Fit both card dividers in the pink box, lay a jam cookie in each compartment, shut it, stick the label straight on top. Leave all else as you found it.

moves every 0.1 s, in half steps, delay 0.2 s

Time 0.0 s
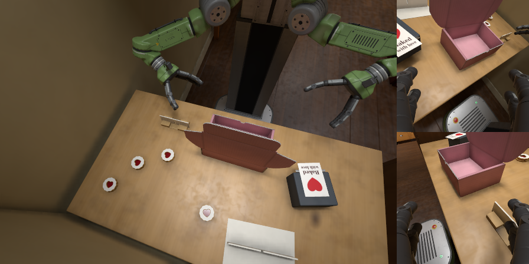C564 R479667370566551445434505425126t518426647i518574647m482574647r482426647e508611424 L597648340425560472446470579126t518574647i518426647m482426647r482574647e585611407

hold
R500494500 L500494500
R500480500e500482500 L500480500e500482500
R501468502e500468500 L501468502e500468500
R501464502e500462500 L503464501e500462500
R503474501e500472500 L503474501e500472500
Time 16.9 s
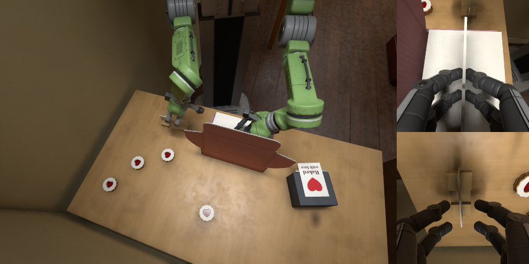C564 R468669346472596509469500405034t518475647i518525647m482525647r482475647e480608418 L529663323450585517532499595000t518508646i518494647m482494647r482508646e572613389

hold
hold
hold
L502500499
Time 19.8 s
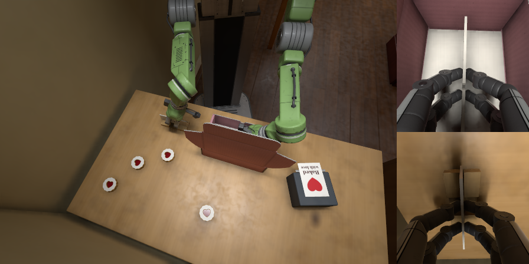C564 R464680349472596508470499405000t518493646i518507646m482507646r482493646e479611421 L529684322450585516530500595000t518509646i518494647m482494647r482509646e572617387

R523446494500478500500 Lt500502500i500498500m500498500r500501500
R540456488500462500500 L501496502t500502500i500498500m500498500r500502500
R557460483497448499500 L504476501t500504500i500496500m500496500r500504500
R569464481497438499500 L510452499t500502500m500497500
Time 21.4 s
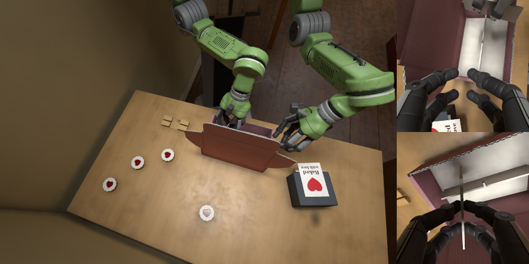C564 R522661326484596475587501450000t518493646i518507646m482507646r482493646e489608405 L561646308451587487517523596012t518513647i518486647m482487647r482514647e582611390

R525542487499476498500
R508542497 L497498503500500500500
R499528503
Re497520503 L499498503
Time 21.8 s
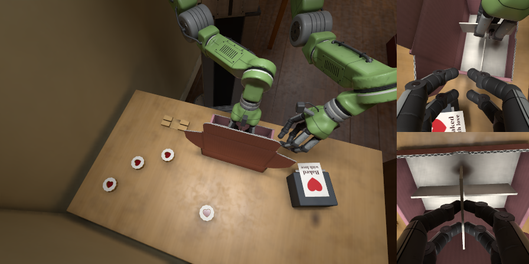C564 R529668322490596473595501468000t518493646i518507646m482507646r482493646e491611403 L562645307452587486516524596012t518513647i518486647m482487647r482514647e583611390

hold
hold
R499504503499498498500
R499510503
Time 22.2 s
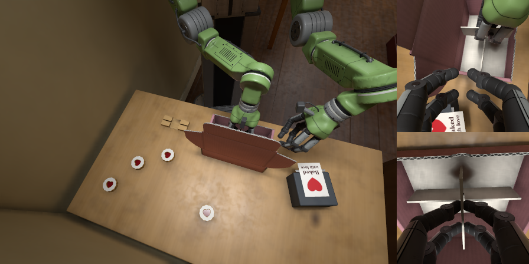C564 R529670322490596473595501467000t518493646i518507646m482507646r482493646e491613403 L562645307452587487517524596012t518513647i518486647m482487647r482514647e583611390

R499514504499498498500
R501514502
R499516503
R499518503
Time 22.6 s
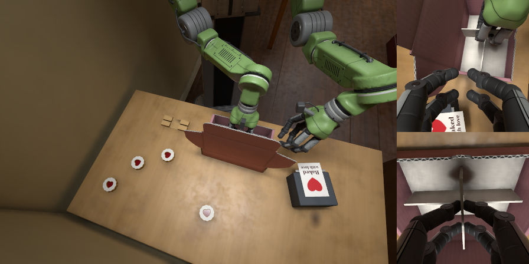C564 R529673322491596472595499469000t518493646i518507646m482507646r482493646e491614404 L562645307452587487517524596012t518513647i518486647m482487647r482514647e583611390

R499524503
R501526502
R498528501m500483492r500517492
R499528503
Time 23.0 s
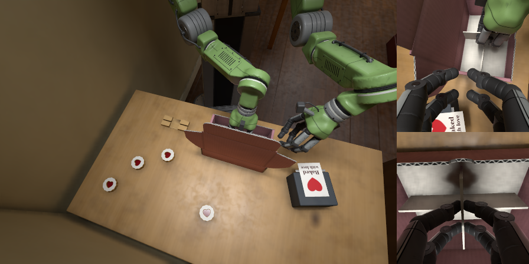C564 R529677322492596472595499468000t518493646i518507646m482507646r482493646e491615403 L562645307452587487517524596012t518513647i518486647m482487647r482514647e583611390

R499526503
R501522502
R500512500
R499504503
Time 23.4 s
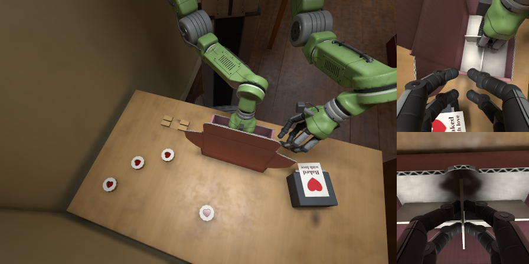C564 R529683322491596472595499468000t518493646i518507646m482507646r482493646e491616403 L562645307452587487517524596012t518513647i518486647m482487647r482514647e583611390

R499500503
hold
Rt500510495i500486493m500487494r500513494
Rt500503498i500495498m500495498r500505498
Rt500499500i500501500m500501500r500499500
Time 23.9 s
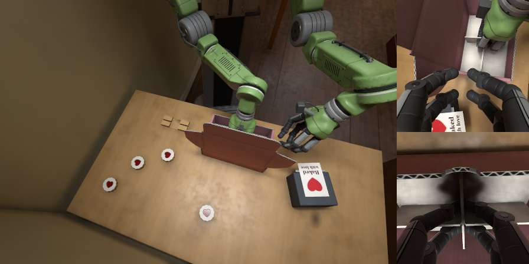C564 R529683322492596472595499469000t518493646i518507646m482507646r482493646e491616403 L562645307452587487517524596012t518513647i518486647m482487647r482514647e583611390

Rt500499500i500501500m500501500r500499500
Rt500498500i500502500m500502500r500498500
Rt500498500i500502500m500502500r500498500
Rt500494500i500506500m500506500r500494500
Rt500489500i500512500m500511500r500489500
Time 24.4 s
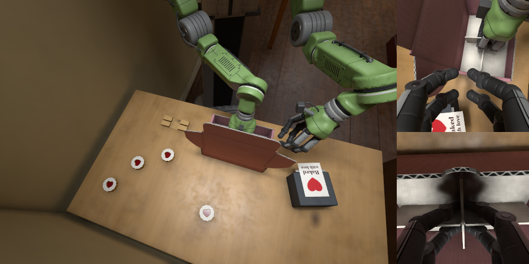C564 R529683322492596472595499469003t518491646i518509646m482509646r482491646e491616403 L562645307452587487517524596012t518513647i518486647m482487647r482514647e583611390

Rt500484500i500516500m500516500r500484500
Rt500482500i500519500m500519500r500481500
Rt500481500i500520500m500520500r500480500
Rt500485500i500517500m500517500r500483500
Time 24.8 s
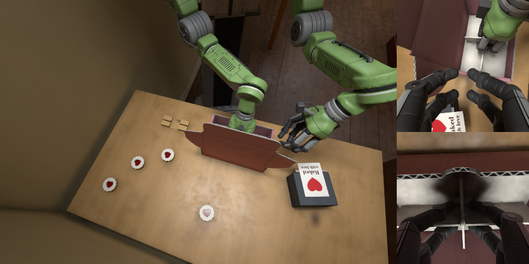C564 R529683322492596472595499469028t518477646i518521646m482521646r482479646e491616403 L562645307452587487517524596012t518513647i518486647m482487647r482514647e583611390

hold
hold
Ri500502500
hold
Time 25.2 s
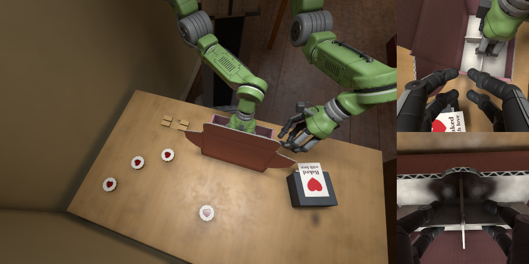C564 R529683322492596472595499469063t518460646i518539646m482539646r482461646e491616403 L562645307452587487517524596012t518513647i518486647m482487647r482514647e583611390

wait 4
R499494503
R499478504
R501456508
R499436511e497490505
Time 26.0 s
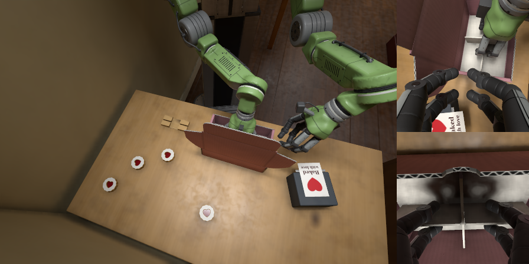C564 R529682322492596472595499469065t518460646i518540646m482540646r482460646e491616404 L562645307452587487517524596012t518513647i518486647m482487647r482514647e583611390

R494426513e496488506
R464432519503502501500e483490518
R432446525
R407464530503504503500
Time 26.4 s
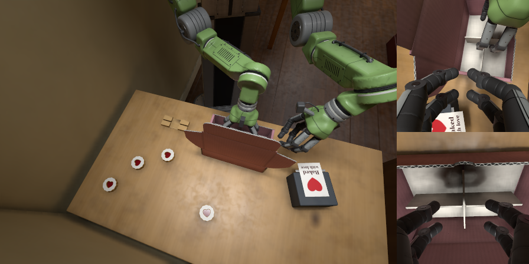C564 R526668325492596472595499468065t518460646i518540646m482541646r482460646e489614406 L562645307452587487517524596012t518513647i518486647m482487647r482514647e583611390

R396470531
R394474530501504504500
R393476528504504505500
R392478524506504506500
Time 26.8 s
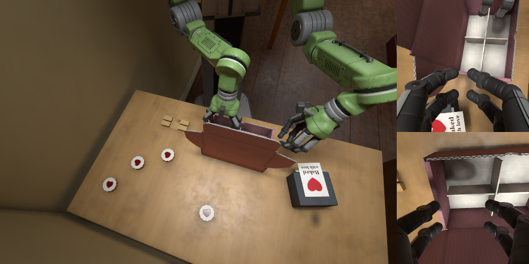C564 R507662331490596474594500466065t518460646i518540646m482541646r482460646e481613416 L561645307452587487517524596012t518513647i518486647m482487647r482514647e583611390

R393480519511502507500
R390484512513502508500
R390488506516504509500
R390494493518506509500
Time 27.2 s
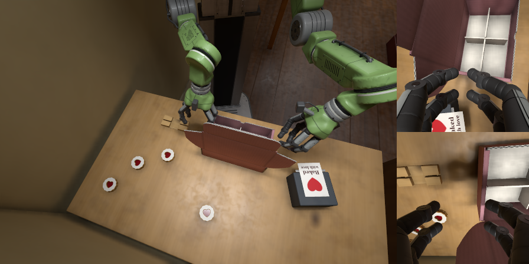C564 R485658334486597480594506465065t518460646i518540646m482541646r482460646e479611421 L562645307452587487517524596012t518513647i518486647m482487647r482514647e583611390

R391502478517508507500
R395510464511512502500
R402516453506514500500
R405520444501518496500
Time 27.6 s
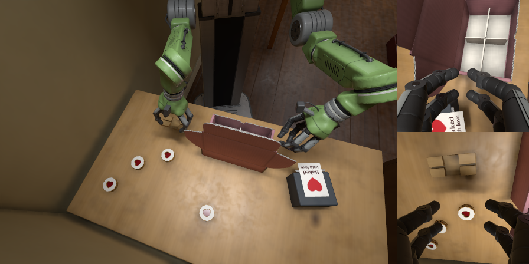C564 R463658331483598492591513461065t518460646i518540646m482541646r482460646e479610412 L562645307452587487517524596012t518513647i518486647m482487647r482514647e583611390

R409524438496520495500
R411526435494520494500
R414528434491520492500
R419528435490522491500
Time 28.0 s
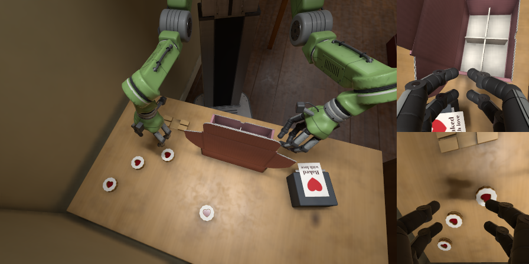C564 R445663318486599494586509450065t518460646i518540646m482541646r482460646e473610397 L562645307452587487517524596012t518513647i518486647m482487647r482514647e583611390

R424530437491520492500
R442530454492514494500
R466528474495508497500
R486518490
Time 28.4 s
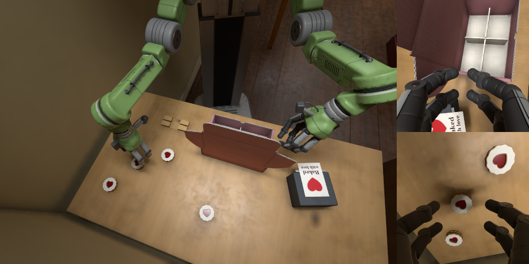C564 R430669306491599490579501439065t518460646i518540646m482541646r482460646e465608384 L561645307452587487517524596012t518513647i518486647m482487647r482514647e583611390

R497506497498502501500
hold
hold
R501506502498492501500t500503500i500497500m500497500r500503500
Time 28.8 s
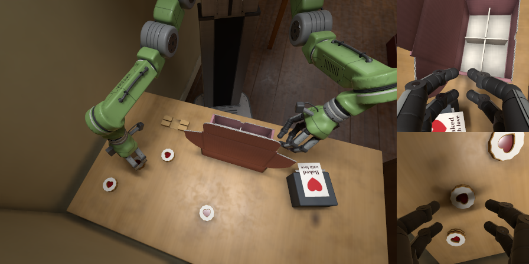C564 R428672304492599490578500438065t518460646i518540646m482541646r482460646e464608382 L561645307452587487517524596012t518513647i518486647m482487647r482514647e583611390

R501516502498484501500t500505500i500495500m500495500r500505500
R501532504498474501500
R501544504500470500500t500504500i500495500m500495500r500505500
R501552504500474500500t500504500i500495500m500495500r500505500
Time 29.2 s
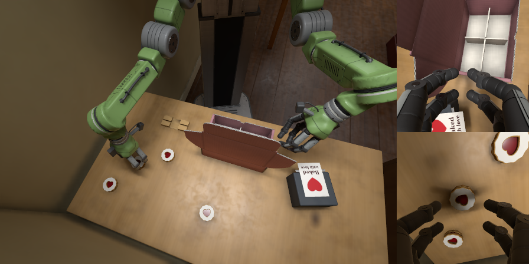C564 R428675304492599488584500446057t518464646i518537646m482537646r482463646e464610383 L561645307452587487517524596012t518513647i518486647m482487647r482514647e583611390

R501550502498482501500t500502500i500498500m500498500r500502500
R501544502498490501500t500503500i500496500m500496500r500504500
R501532502t500499500i500501500m500501500r500499500
R501514502t500499500i500501500m500501500r500499500
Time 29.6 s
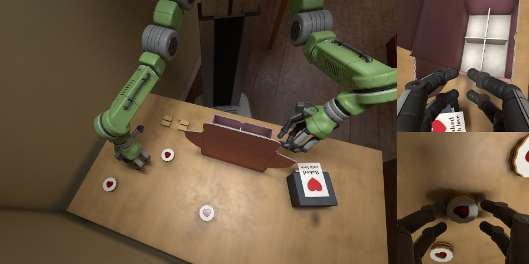C564 R428686304494599487591500458051t518467646i518533647m482533646r482467646e463612383 L561645307452587487517524596012t518513647i518486647m482487647r482514647e583611390

hold
hold
hold
hold
R501500502t500502500i500497500m500497500r500503500
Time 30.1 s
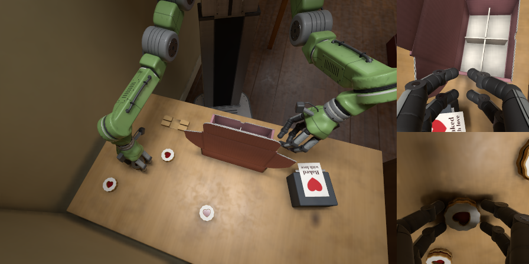C564 R428688304494599487591500458052t518466646i518534647m482534646r482466646e463613383 L561645307452587487517524596012t518513647i518486647m482487647r482514647e583611390

Rt500505500i500495500m500495500r500505500
hold
Rt500505500i500495500m500495500r500505500
Rt500505500i500495500m500495500r500505500
Rt500500501i500499500m500499500r500501500
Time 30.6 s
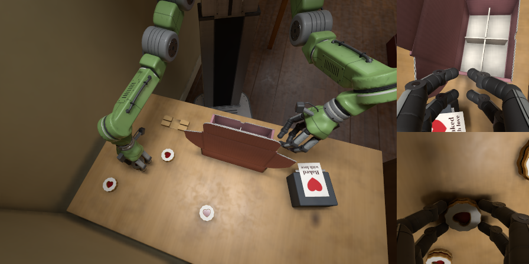C564 R428688304494599487591500458042t518471647i518529647m482530647r482470647e463613383 L561645307452587487517524596012t518513647i518486647m482487647r482514647e583611390

Rt500503499i500494499m500494499r500506499
Rt500505499i500491498m500491498r500509498
R501494502t500506498
R503474503
R511454509501500502500
R537446528500498506500e528510539
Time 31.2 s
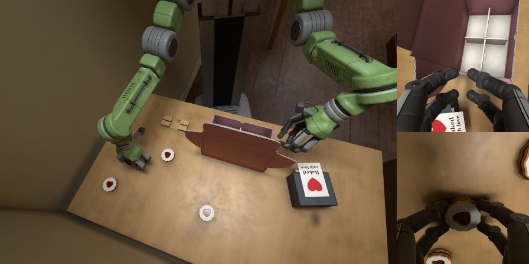C564 R428686305494599487591500458040t519472646i518528647m482529647r482471647e463613383 L561645307452587487517524596012t518513647i518486647m482487647r482514647e583611390

R563450550499494511500e545524565
R582460567501492515500e553524581
R588464572501492515500
R590470571501494515500
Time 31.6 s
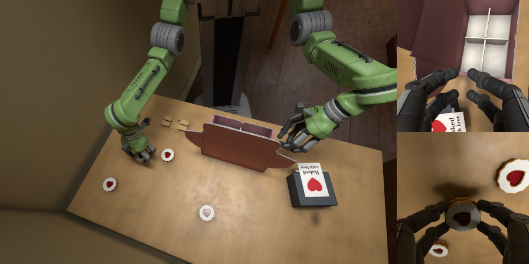C564 R439677313488598486592506461040t519472646i518528647m482529647r482471647e471616395 L561645307452587487517524596012t518513647i518486647m482487647r482514647e583610390

R591470569501494515500
R593470563503492514500
R597472556503492514500
R601474537501494510500
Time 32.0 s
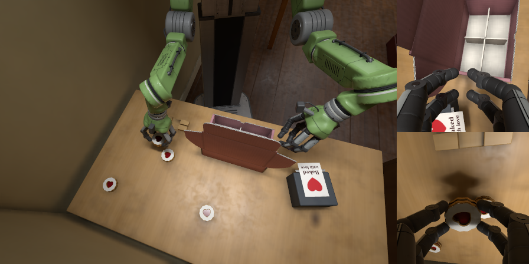C564 R457670326478596485593516466040t519472646i518528647m482529647r482471647e479617412 L562645307452587487517524596012t518513647i518486647m482487647r482514647e583610390

R608476518502496506500
R609480491503496501500
R609486472
R608488457502498499500
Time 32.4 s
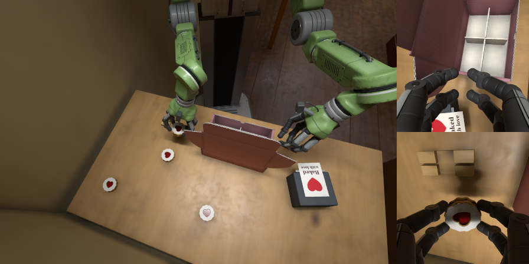C564 R478665331473595485593522469040t519472646i518528647m482529647r482471647e480614415 L562645307452587487517524596012t518513647i518486647m482487647r482514647e583610390

R607488455501500502500
R605486456
R598488458498500501500
R572500469
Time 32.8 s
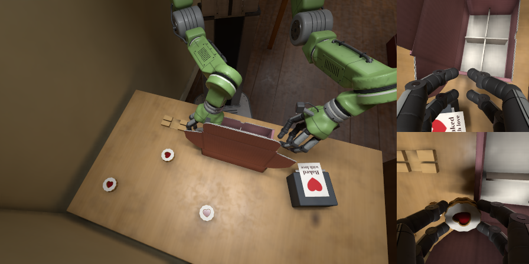C564 R499663322471595486592523469040t519472646i518528647m482529647r482471647e487611401 L562645307452587487517524596012t518513647i518486647m482487647r482514647e583610390

R545514483
R519514494
hold
hold
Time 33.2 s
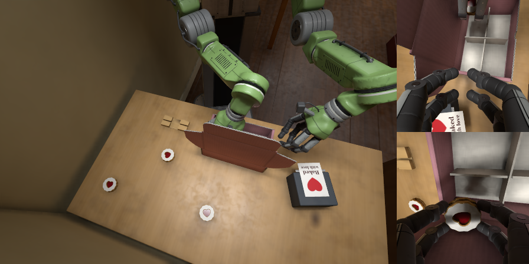C564 R511665317471595485592524469040t519472646i518528647m482529647r482471647e493609394 L562645307452587487517524596012t518513647i518486647m482487647r482514647e583610390

hold
hold
hold
R499500503
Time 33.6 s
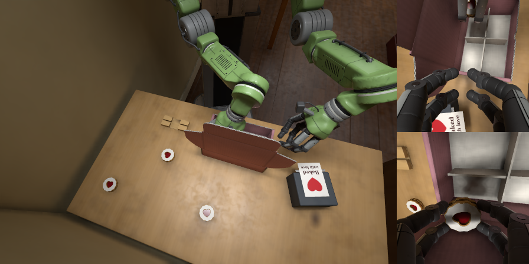C564 R510665317471595485592523470040t519472646i518528647m482529647r482471647e493610395 L562645307452587487517524596012t518513647i518486647m482487647r482514647e583610390

R497500503
hold
hold
hold
R501518502501500502500
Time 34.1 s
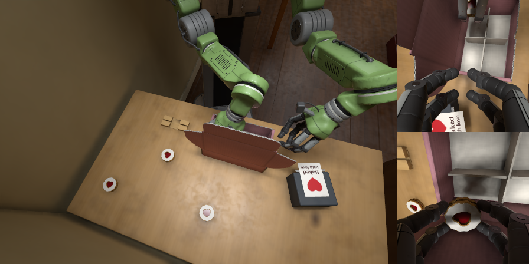C564 R510665317471595485592523470040t519472646i518528647m482529647r482471647e492610395 L562645307452587487517524596012t518513647i518486647m482487647r482514647e583610390

R501538502
R501554502
R500556500
R499552503
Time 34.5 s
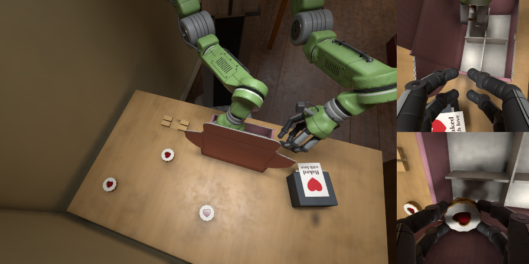C564 R510671317470594486592524470040t519472646i518528647m482529647r482471647e493611394 L562645307452587487517524596012t518513647i518486647m482487647r482514647e583610390

R499544503
R499534503
R499528504
R499520503
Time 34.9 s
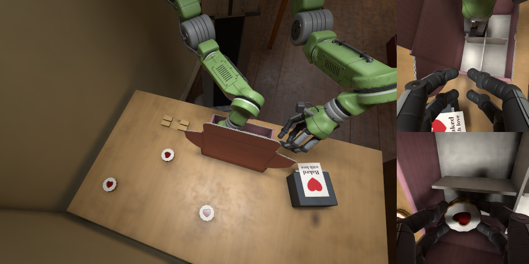C564 R510681317470594486592524470040t519472646i518528647m482529647r482471647e493614394 L562645307452587487517524596012t518513647i518486647m482487647r482514647e583610390

R499514503
R498506501
hold
hold
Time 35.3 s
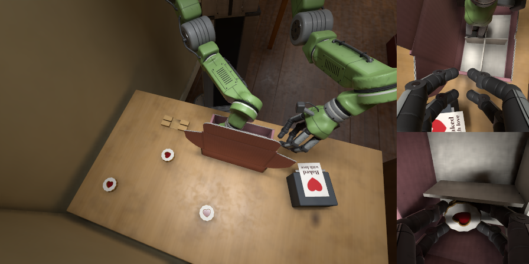C564 R510685317471594486592524470040t519472646i518528647m482529647r482471647e493615394 L562645307452587487517524596012t518513647i518486647m482487647r482514647e583610390

hold
hold
Rt500503500i500495499m500495499r500505499 L498504518495506497500t500504500i500496500m500496500r500504500e498514513
Rt500501500i500499500m500499500r500501500 L498514537492512494500t500510500i500491500m500490500r500510500e494522534
Rt500499500i500501500m500501500r500499500 L495524561488520489500t500515500i500486500m500485500r500515500e490532558
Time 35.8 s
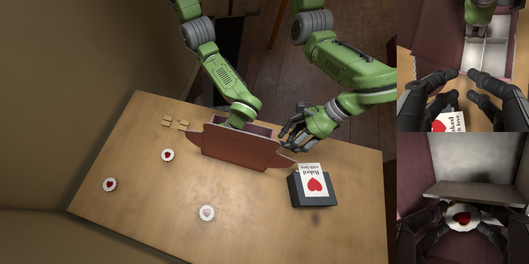C564 R510685317471594485592524470040t519472646i518528647m482529647r482471647e493615394 L562646308452587486518525595013t518514647i518485647m482486647r482514647e582611391

Rt500499500i500502500m500502500r500499500e501500497 L493530578484526484500t500518500i500482500m500482500r500518500e487536574
Rt500498500i500502500m500502500r500498500 L492538594482532483500t500516500i500483500m500483500r500517500
R499496503t500498500i500502500m500502500r500498500 L493540597480534484500
R499482503 L493540593480534484500
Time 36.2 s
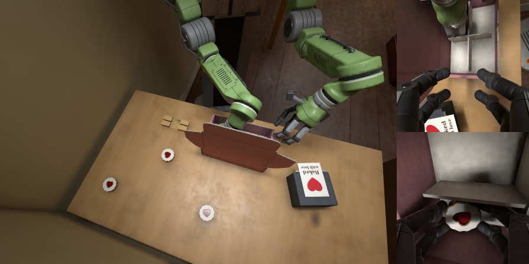C564 R510684317471594485592524470044t519470647i518530647m482531647r482469647e493616394 L561652323458589484536532587049t518533647i518468647m482468647r482532647e580618406

R501466502i500502500 L493536585482530485500
R500452500t500499500 L494526563487522487500
R498442501i500501500 L496518544493514492500
R497428503498498501500 L497510522497508497500
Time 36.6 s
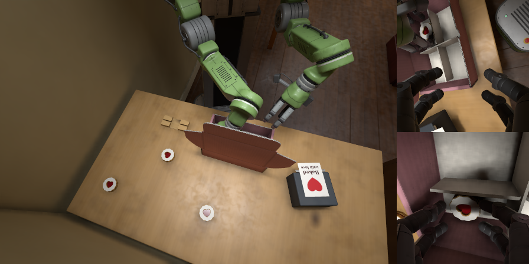C564 R510679317471594485592524470047t519469647i518532647m482532647r482468647e493614395 L560659339464591480557538573060t518538647i518462647m482462647r482538647e578623425

R491418510498496501500
R476414523496488499500
R460414537492480496500
R450416546492476496500
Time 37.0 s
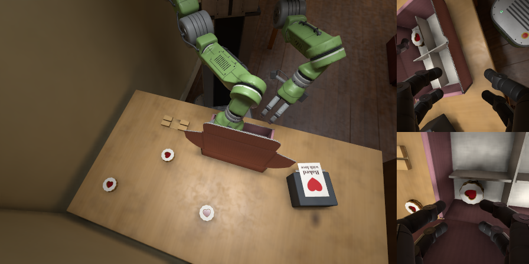C564 R508663319472594482594523473048t519468647i518532647m482532647r482468647e490611398 L559661342465591480560538571060t518538647i518462647m482462647r482538647e578624428

R446414548492474496500
R446416548492472496500
R446416548490472497500
R450418545491474499500
